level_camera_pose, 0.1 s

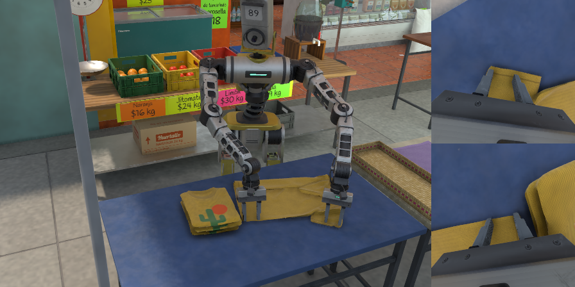R 163 1075 1349, 5 96 -29, -99 1 -14, 44. L 485 1075 1335, -10 95 -28, -94 0 33, 42. Base. Camera 1091, 1 48 88, 100 -2 0
R541769587505596471401501486044 L621769584490595472406500533042 B500500500

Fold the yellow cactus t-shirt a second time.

R541770587505596471401501486038 L621770584490595472406500533037
